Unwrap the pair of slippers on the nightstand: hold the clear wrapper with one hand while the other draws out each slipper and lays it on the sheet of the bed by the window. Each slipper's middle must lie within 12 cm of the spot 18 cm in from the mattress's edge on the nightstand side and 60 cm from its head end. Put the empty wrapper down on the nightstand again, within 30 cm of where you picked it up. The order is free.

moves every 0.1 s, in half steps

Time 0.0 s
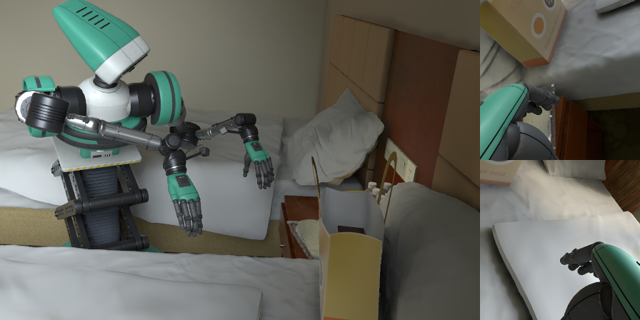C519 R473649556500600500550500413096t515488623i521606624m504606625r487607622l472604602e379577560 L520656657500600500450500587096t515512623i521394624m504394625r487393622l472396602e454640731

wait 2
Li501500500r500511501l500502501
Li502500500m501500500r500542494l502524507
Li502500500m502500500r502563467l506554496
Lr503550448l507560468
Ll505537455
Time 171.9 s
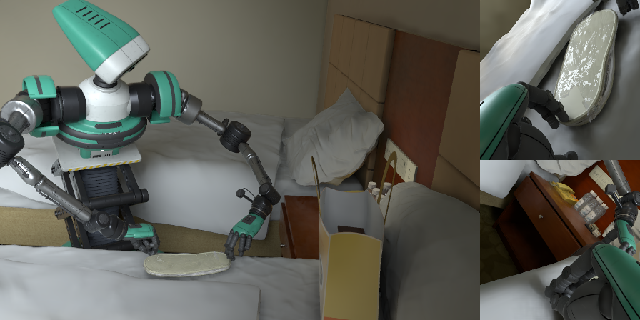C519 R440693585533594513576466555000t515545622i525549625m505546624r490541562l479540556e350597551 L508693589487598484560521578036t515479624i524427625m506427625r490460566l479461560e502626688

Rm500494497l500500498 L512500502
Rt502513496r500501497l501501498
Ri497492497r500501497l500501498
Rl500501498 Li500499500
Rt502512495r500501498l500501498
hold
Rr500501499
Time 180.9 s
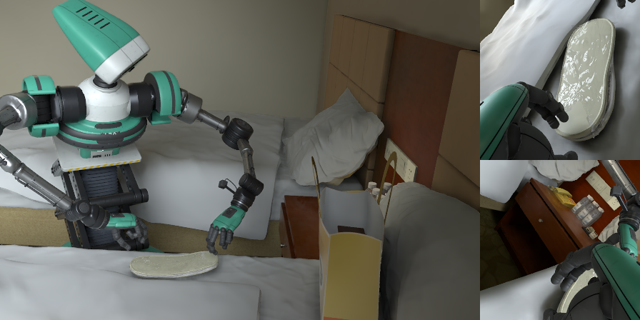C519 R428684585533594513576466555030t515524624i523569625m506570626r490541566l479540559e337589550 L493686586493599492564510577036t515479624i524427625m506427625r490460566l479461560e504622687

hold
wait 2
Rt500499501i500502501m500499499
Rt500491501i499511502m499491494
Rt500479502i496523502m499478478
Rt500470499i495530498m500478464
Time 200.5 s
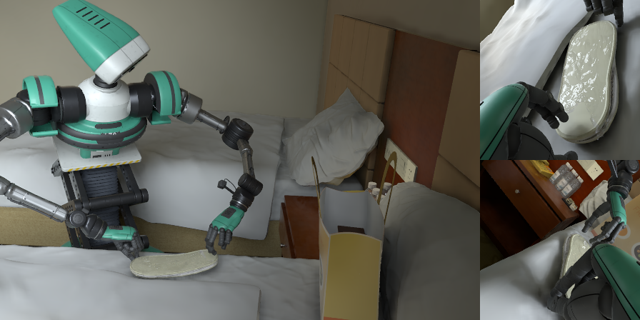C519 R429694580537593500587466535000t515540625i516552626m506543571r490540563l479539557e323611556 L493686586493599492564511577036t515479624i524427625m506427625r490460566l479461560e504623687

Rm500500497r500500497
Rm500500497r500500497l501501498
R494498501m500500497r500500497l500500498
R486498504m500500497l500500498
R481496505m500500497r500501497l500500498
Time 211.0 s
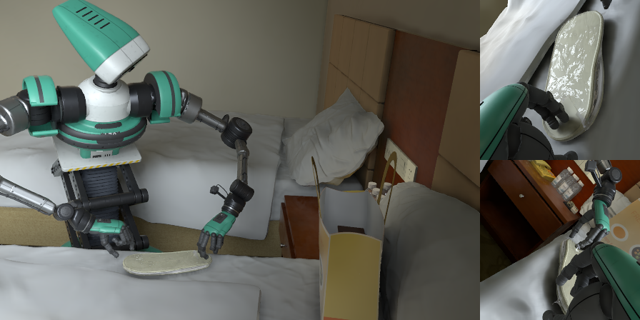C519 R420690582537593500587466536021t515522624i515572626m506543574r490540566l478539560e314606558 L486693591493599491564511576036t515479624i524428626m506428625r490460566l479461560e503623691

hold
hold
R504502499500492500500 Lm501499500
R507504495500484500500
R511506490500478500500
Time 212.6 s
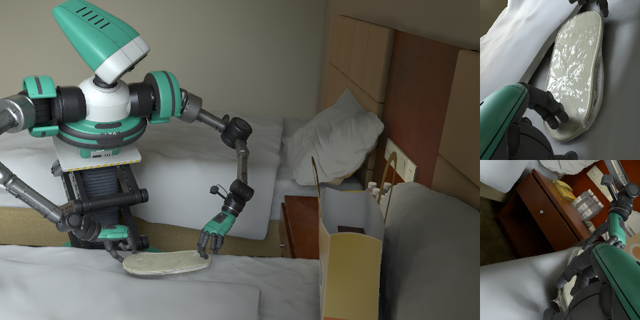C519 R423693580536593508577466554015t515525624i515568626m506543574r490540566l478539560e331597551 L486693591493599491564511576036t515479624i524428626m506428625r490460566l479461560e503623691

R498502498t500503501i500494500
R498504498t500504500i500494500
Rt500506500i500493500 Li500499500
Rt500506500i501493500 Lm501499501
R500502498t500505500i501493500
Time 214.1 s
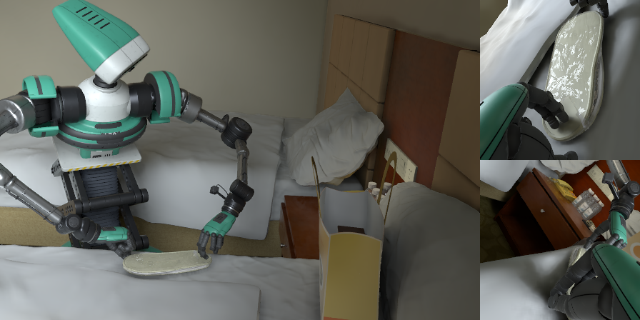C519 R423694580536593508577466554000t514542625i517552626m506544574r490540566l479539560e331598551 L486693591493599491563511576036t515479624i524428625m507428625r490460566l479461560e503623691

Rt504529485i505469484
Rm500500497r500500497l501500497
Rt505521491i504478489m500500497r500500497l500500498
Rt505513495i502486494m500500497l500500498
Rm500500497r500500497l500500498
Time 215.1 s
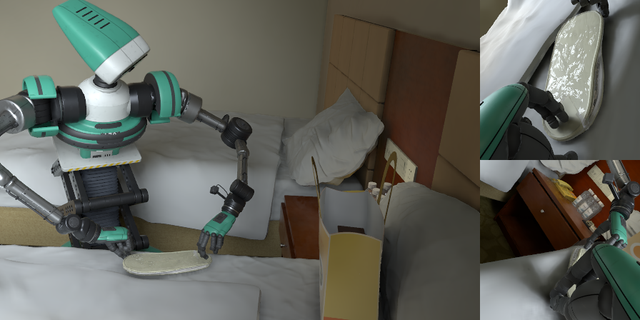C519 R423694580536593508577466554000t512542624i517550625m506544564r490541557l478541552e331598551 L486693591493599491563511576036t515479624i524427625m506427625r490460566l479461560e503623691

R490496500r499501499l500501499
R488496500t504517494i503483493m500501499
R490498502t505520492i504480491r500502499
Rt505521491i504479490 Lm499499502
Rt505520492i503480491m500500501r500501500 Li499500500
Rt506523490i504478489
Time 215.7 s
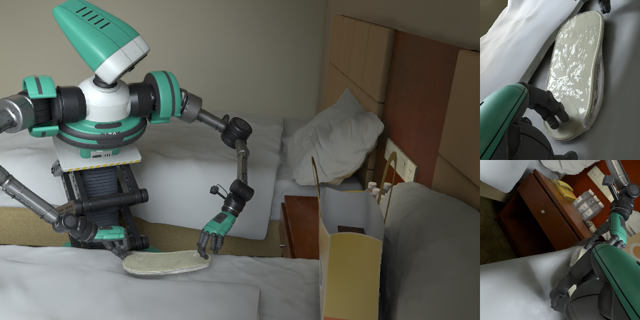C519 R420693580536593508577466554000t511543624i517550625m506545563r490543556l478542551e329597552 L486693591493599491563511576036t515479624i524428625m506428626r490460566l479461560e503623691

Rt506520491i504480491m500500499r500501499l500500499 Lm500498501
Rt507527488i505473486
Rt507528487i506472485r500500499 Lm500497500
Rt507524490i505476488
Rt508521491i504479490 L500502502t500502500i500497500m500495500
Rt507510496i502490495m500499503r500499502l500500502 L502488502
R498496498t506491500i499513502m500499506r500499504l501499503 L504472501m501495501
R493490495500504502500t505480500i498518500m500499511r500498507l501497507 L504464501496500503500i501498500
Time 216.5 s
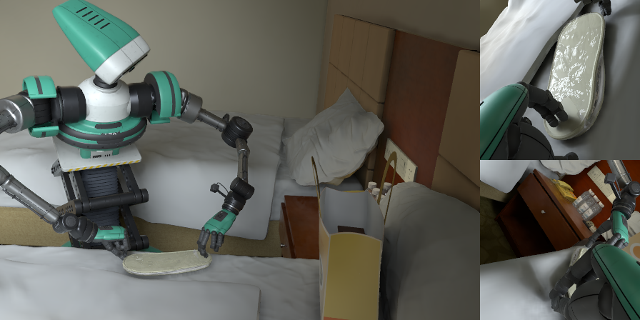C519 R420693580536593508577466554000t512541624i517551625m506544565r490542557l478541552e329597552 L487691592493599492563511577041t515480624i523425625m506424626r490460566l479461560e504622692

R487482492503508504500t503480501i497521500m500500509l501498507 L506466501491502507500m501500500
R482478487503510504500i498514500m500500505 L510480502484502515500i500501500m500502499
R479478483503512504500m500500502r500500502 L512494502479502520500m500503499
R476480475503516504500r500500502l500500502 L514502502475502522500e490514512
R474482474503520506500i500501500r500500502 L514504502475504524500
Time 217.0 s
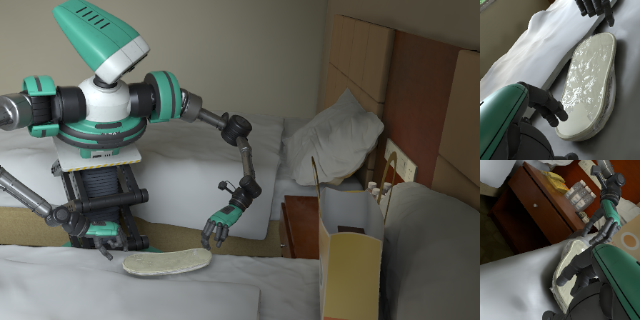C519 R416688576534594507583467545021t515522625i515572626m506543574r490541564l478539559e322592553 L489686591480595477562530572040t515481624i524426625m507425625r490460566l479461560e503622696

R473486472503520504500r500500502 L514504502475504524500
R475492471503520504500 L514504502473502522500
R480494473503516504500r500499501 L514504500473502522500
R485494480502512502500 L514504500473504522500
R492496489 L514504502473504524500
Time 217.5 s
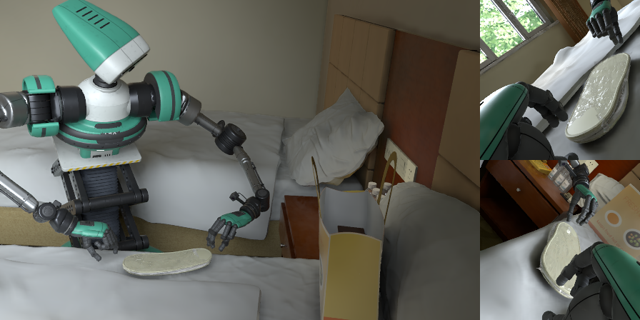C519 R410686569532595504590469531021t515521625i515572626m506543574r490540566l478539560e314590556 L492686591460581457555559560040t515481624i524426625m507426625r490460566l479461560e497632695

R497498496500504500500 L512504502475502524500
L510504500479502520500e471542470
L508504499482502517500e471538470
L504504499489502510500e483524480
hold
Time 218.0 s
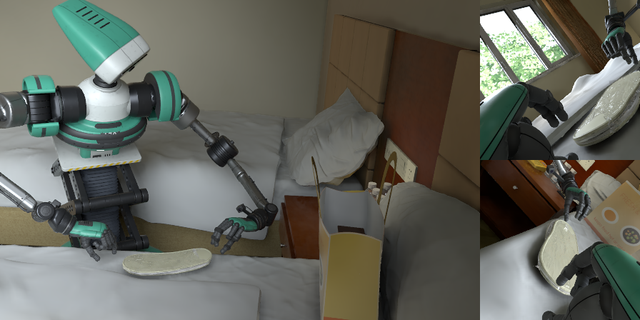C519 R410685568532595503590469529021t515521625i515572626m506543574r490540566l478539560e313590557 L494687590447564445544577547040t515481624i524426625m507426625r490460566l479461560e491641688

hold
hold
Rm499496501
Rm499501505
Rm499502507
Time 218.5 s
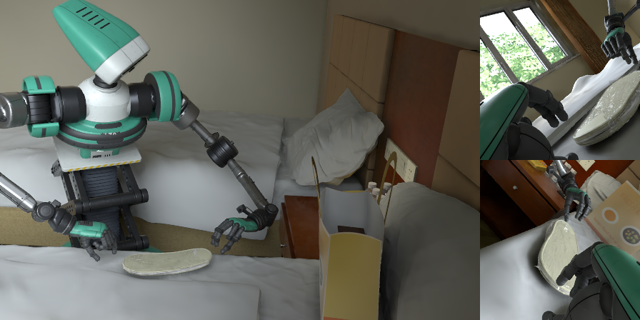C519 R410685568532595503590469529020t515521625i515572626m506541576r490540566l478539560e313590557 L494687590447565445545576547040t515481624i524426625m507426625r490460566l479461560e491641688

Rm500502507
Rm500503507
Rm500503507
Rm499504507
Rm499504507
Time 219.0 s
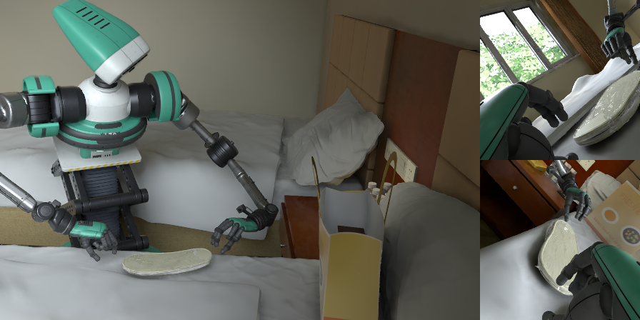C519 R410685568532595503590469529023t515521625i515573626m505546588r490540566l478539560e313590557 L494687590447565445545576547040t515481624i524426625m507426625r490460566l479461560e491641688

Rm500505507
Rm500505506
Rm500506506
Rm499506506
R500502500m500506506
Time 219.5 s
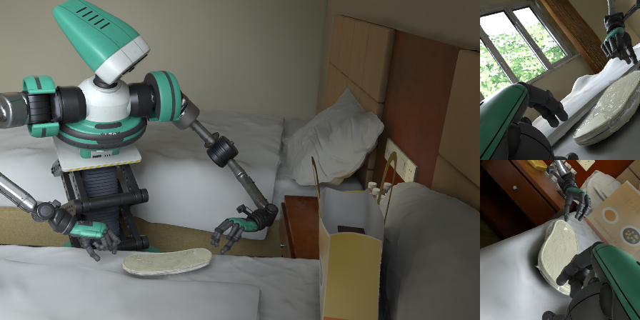C519 R410685568532595503590469529027t515521625i515573626m505555598r490540566l478539560e313590557 L494687590447565445545576547040t515481624i524426625m507426625r490460566l479461560e491641688

R504506499500498502500m500504505 L496500499
R508510499m500503504 L491504497
R514514498501500504500m500502504 L489506494
R516520498503500504500m500502504 L487506492
R517522495503498504500m500502504 L484506490
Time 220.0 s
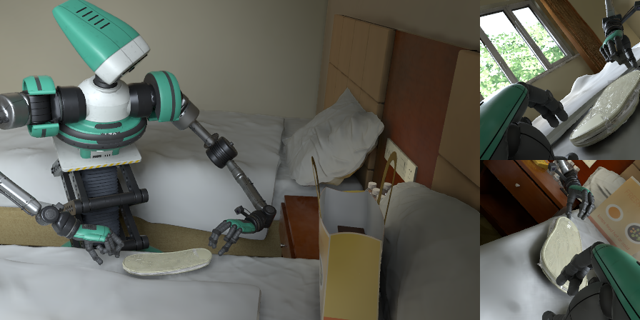C519 R412689568530595504591471530029t515522625i515573626m505559605r490540566l478539560e317591555 L492688589447565445545576546040t515481624i524426625m507426625r490460566l479461560e490642688

R518522497503498504500m500502504 L485508492
R518520497501500504500 L487506494
R517520495501500504500m500502503 L489504496
R515518496501500504500m500502503 L493502497
R514518496m500502503
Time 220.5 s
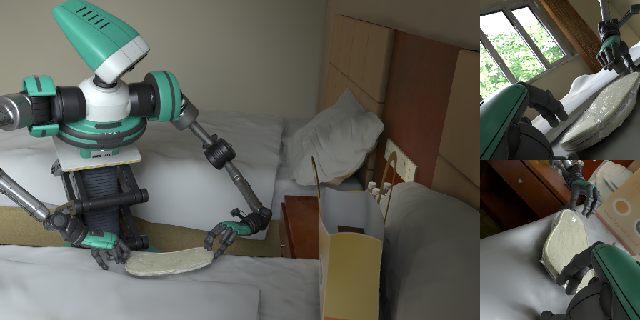C519 R416693567526596506592474530031t517521625i515573626m504561610r490540566l478539560e325593552 L489689588447564445545576546040t515481624i524426625m507426625r490460566l479461560e489643687

R508518497m500502503
R504518497502498500500m500502503
Rm500503503 L502500498
Rm500503503
Rm500503503
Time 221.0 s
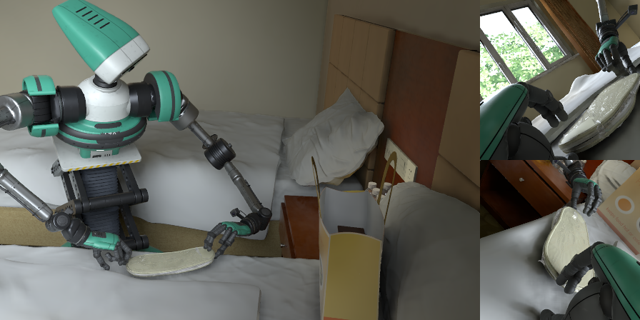C519 R417693567524597507592475530031t518522624i515573626m504564615r490540566l478539560e328592552 L489689588447565445545576546040t515481624i524426625m507426625r490460566l479461560e489643687

Rm500502503
Rm500502503 L502502498
Rm500502503 L503502495
Rm500503503
Rm500503503
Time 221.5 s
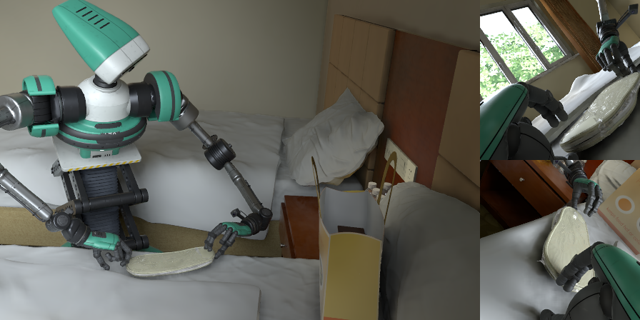C519 R417693567524597506592475530034t518522624i515572626m504569621r490540566l478539560e328592552 L489690587447565445545576546040t515481624i524426625m507426625r490460566l479461560e489643686

Rm500503503
Rm500503503
R500514498m500503503 L502498500
R500512498m500503502 L502494500
R500510498m500503502 L502492500
L500492498
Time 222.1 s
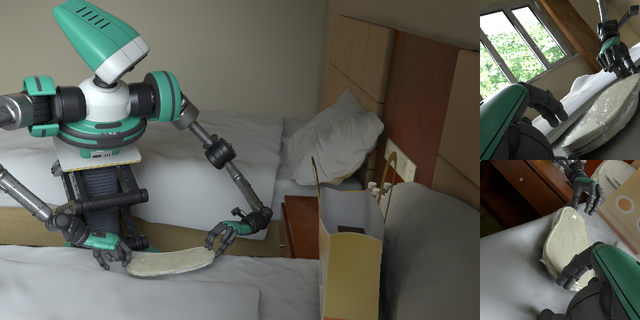C519 R417693567524597507592475530035t518522624i515572626m503573625r490540566l478539560e327592552 L490688588447565445545576547040t515481624i524426625m507426625r490460566l479461560e489643687

R502510500 L498494498
R506510501
R510510502
R514510502
R513510504
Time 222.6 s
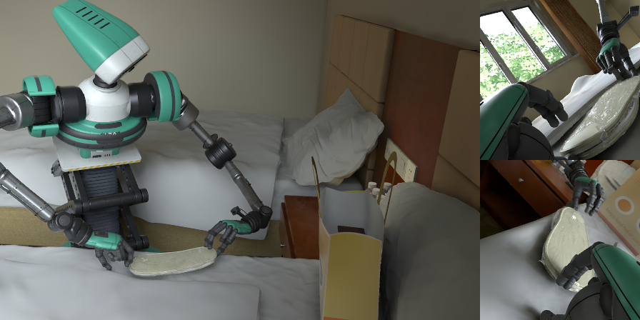C519 R419693567524597507592475530037t517521624i515572626m503573625r490540566l478539560e328592552 L489688587447565445545576547041t515481624i524426625m507426625r490460566l479461560e489643688

R513510504
R511510504
Lt501499500
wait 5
L498502500t502498500
hold
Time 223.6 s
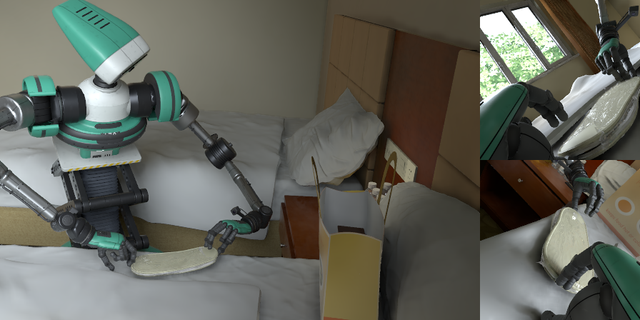C519 R420693568524597506592475530036t516521624i515572626m503573625r490540566l478539560e329593551 L489688588447565445545576546041t515482624i524426625m507426625r490460566l479461560e489643688

hold
hold
L498498498
L495496497
L493496497
L491496497t501498499
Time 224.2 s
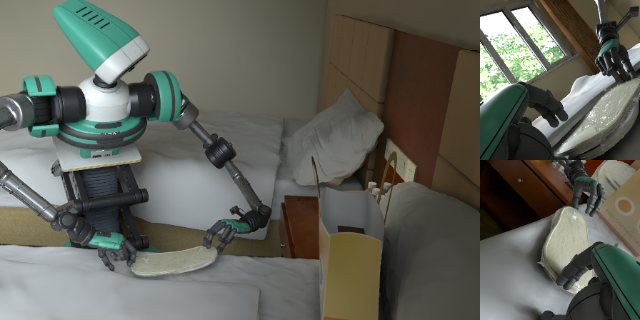C519 R420693568524597506592475530036t516521624i515572626m503573625r490540566l478539560e329593551 L488687587447565445545576546041t515481625i524426625m507426625r490460566l479461560e489643688

L491496497
L491496495
L493498497t501498500
hold
hold
hold
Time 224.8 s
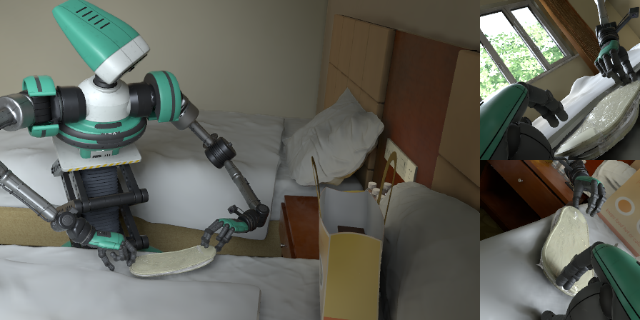C519 R420693568524597506592475530036t516521624i515572626m503573625r490540566l478539560e329593551 L487686587447565445545576547040t515481624i524426625m507426625r490460566l479461560e489643689

L500504500t500495500i500504500m500505500
L500506500t500496500
L498506500t500496500i500504500m500505500
L498506500t501496500i500504500m500505500
L500506502i500504500m500505500
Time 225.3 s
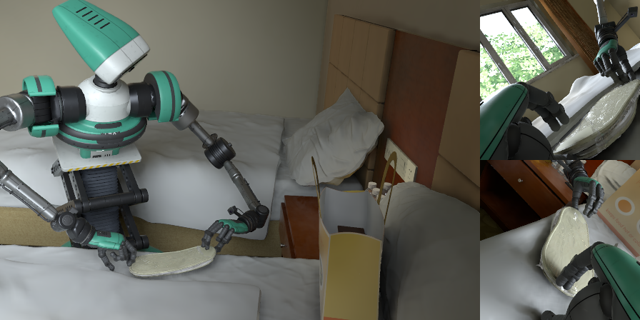C519 R420693568524597506592475530036t516521624i515571626m503573625r490540566l478539560e329593551 L486687587447565445545576546030t514477624i524432625m507433625r490460566l479461560e489643689

L500506502t501496500i500504500m500505500
L500506502t501495500i500504500m500505500
L500506502t501495500i500504500m500505500
L500506502t501495500i500504500m500505500
L500506502t501495500i500504500m500505500
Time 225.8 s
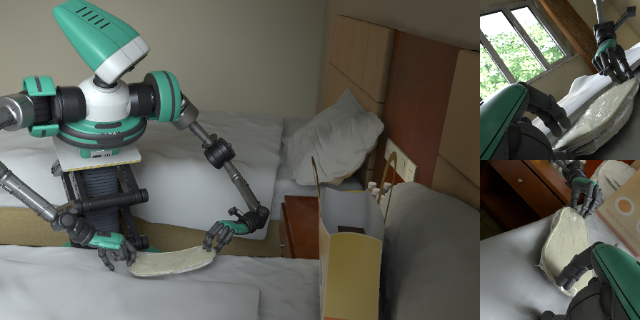C519 R420693568524597506592475530036t516521624i515571626m503573625r490540566l478539560e329593551 L487689588447565445545576546019t514473624i524438625m507441625r490460566l479461560e488643689

L502506502t501494500i500504500m500505500
L502506502t501494500i500504500m500505500
L502504500t501494500i500505500m500505500
Lt501493500i500505500m500505500
Lt501493500i500505500m499506500
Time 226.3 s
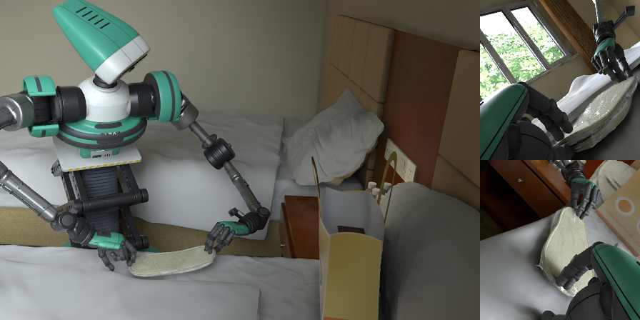C519 R420693568524597506592475530036t516521624i515571626m503573625r490540566l478539560e329593551 L487689588447565445545576546007t514468625i524445625m507447626r490460566l479461560e488644689

Lt501492499i500505500m499507499
Lt501494499i500505500
Lt502496498i500506499
Lt502493498i499503499m500504498
L500502500t503481495i498505498m499508496r500500499l500500499
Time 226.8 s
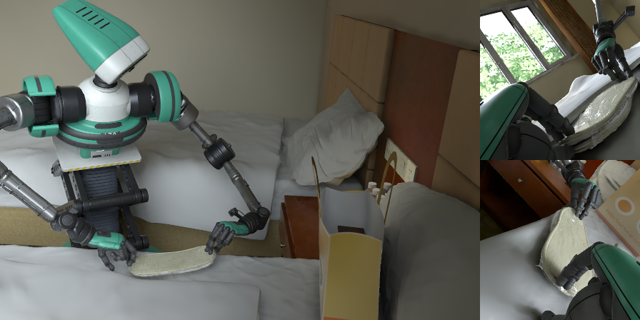C519 R420693568524597506592475530036t516521624i515571626m503573625r490540566l478539560e329593551 L487689588447565445545576546004t513468625i524450626m507450627r490460566l479461559e488644689

Lt504471490i497509496m498513493r500500497l500500497
Lt505465485i496514493m498516490
Lr500500497l501500497
Li495513494r500500497
Lr500500497l501499498
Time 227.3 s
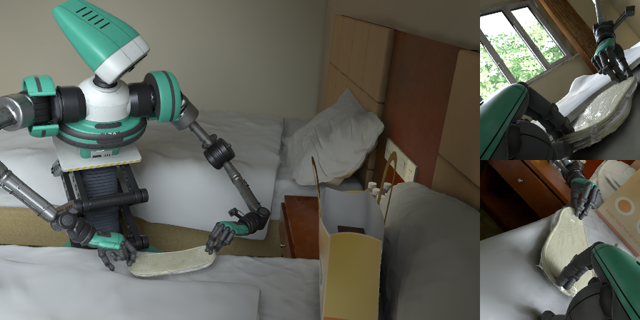C519 R420693568524597506592475530036t516521624i515571626m503573625r490540566l478539560e329593551 L487689588447564445545576546000t513465625i523450625m506450626r490460561l479461555e488644689

Lr500500497l500500498
Lr500500497l500500498
Ll500500498
Lr500499498l500499498
R500508500 L504500499
R500506500 L508500501r499499498l500499499
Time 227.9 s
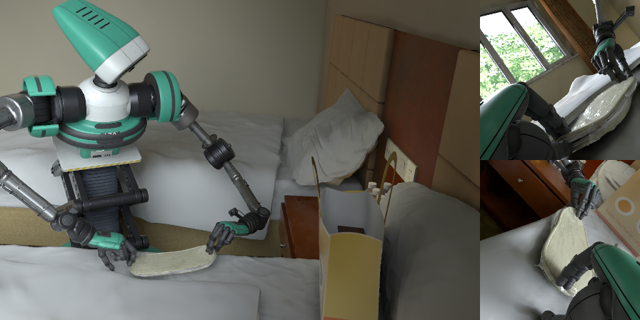C519 R420693568524597507592475530035t516521624i515571626m503573625r490540566l478539560e329593551 L487689589447564445545576546000t513465625i520449625m506450626r491459558l479460552e488644688

L510500500r499499499l500499499
L512502502
L512502502r500498499l500499499
L515502504
R500506500 L515500504
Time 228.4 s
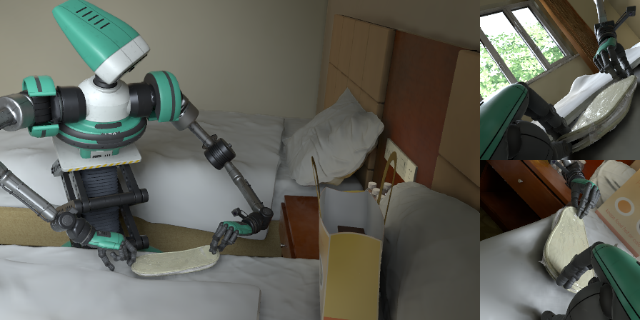C519 R420693568525597507592474530037t516521624i515572626m503574625r490540566l478539560e329593551 L490690589447564445545577546000t513465625i520449625m506450626r490457556l478458551e489643687

L515500504
L510500502
L508500501
hold
L502502500
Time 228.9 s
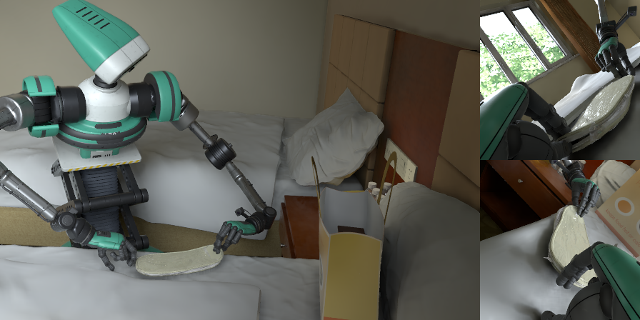C519 R420693568525597507592474530037t516521624i515572626m503574625r490540566l478539560e329593551 L493689590447564445545576546000t513465625i520449625m506450626r490457556l478458550e489643686

hold
hold
R500496502503502491500 L500502500498500502500e502496498
R501486504505502483500 L500502502497500505500
R501480506506504475500 L502502502495500505500
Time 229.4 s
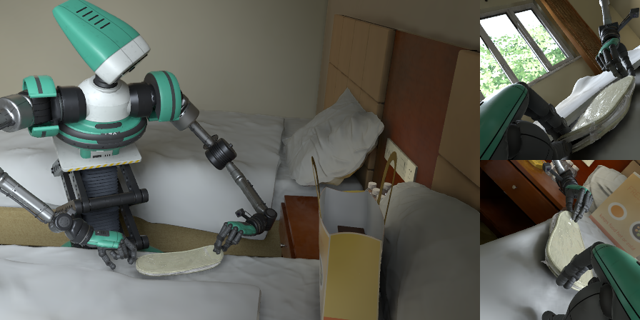C519 R421691568532594509590467529037t515521625i515572626m503574625r490540566l478539560e326595552 L493690590446562444543578545000t513465625i520449625m506450626r490457556l478458550e489643686

R503482506508504470500 L500504502493500507500i499515493
R507490503510506470500 L500506500493500507500e483516482
R509496503510508470500 L500506500491500507500
R510498502507508469500 L500506502491500507500
R508498501507508469500 L500504502491500507500
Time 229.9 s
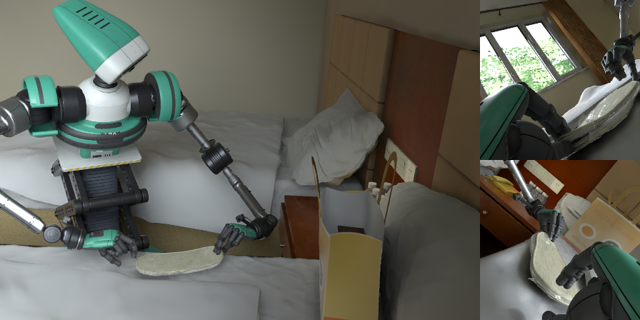C519 R424689569554583512581445521037t515521625i515572626m503574625r490540566l478539560e315608558 L493691590442555439538584539000t513465625i520449625m506450626r490457556l478458550e486646682

R510498502509508468500e496542515 L500506502493500507500
R511500504510508470500 L500506502495500507500e486510478
R510502502508506472500 L500504500495500507500
R509500503505506477500 L500502500495500507500
R502500502502504486500
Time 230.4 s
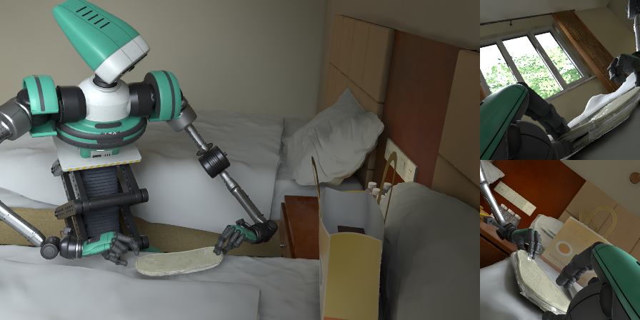C519 R427688570575565513564424512037t515521625i515572626m503574625r490540566l478539560e316618561 L493691590439547436532588534000t513465625i520449625m506450627r490457556l478458550e484648676

R502500502
L498500500
R500500502
hold
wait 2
R498500502
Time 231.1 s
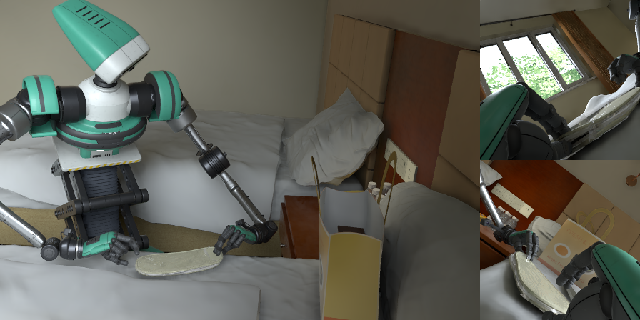C519 R427688570575564513563423512037t515521625i515572626m503574625r490540566l478539560e316619562 L493691590439547436532588534000t513465625i520449625m506450627r490457556l478458550e484648676

hold
hold
hold
R504506501 L500502500
R509510503 L500504500
R514510502 L500506500
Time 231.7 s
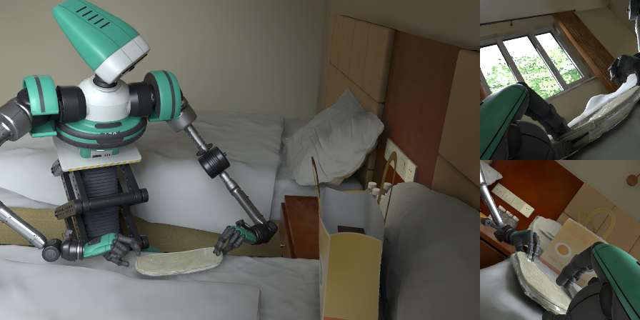C519 R428689571575564513563423512037t515521625i515572626m503574625r490540566l478539560e317620562 L493692590439547436532588534000t513465625i520449625m506450627r490457556l478458550e484648675

R518506501 L500504500
R518504501
R519502503
R517500505
R517500505
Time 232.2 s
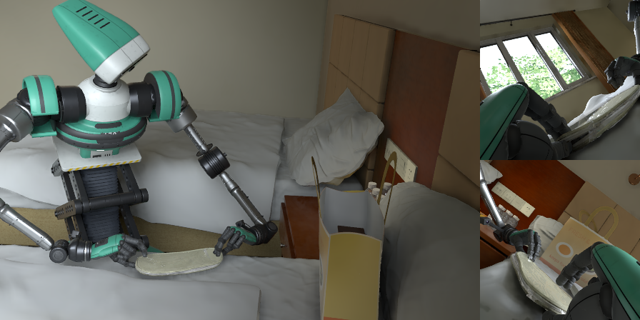C519 R432690571575564513563423512037t515521625i515572626m503574625r490540566l478539560e320622562 L493692590439547436532588534000t513465625i520449625m506450627r490457556l478458550e484648675

R515500504
R512500502
R509498503
hold
hold
hold
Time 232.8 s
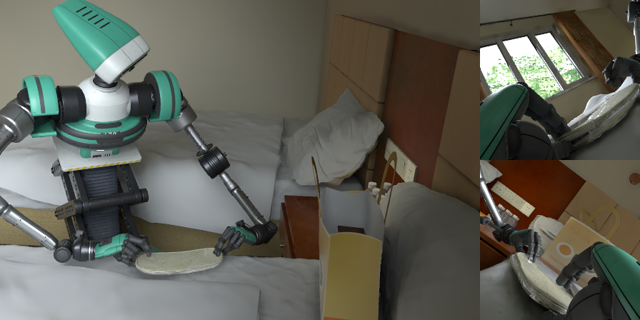C519 R435690572575564513563423512037t515521625i515572626m503574625r490540566l478539560e322623562 L493692590439547436532588534000t513465625i520449625m506450627r490457556l478458550e484648675

R504500501
R508500501
R512500502
R512498502
hold
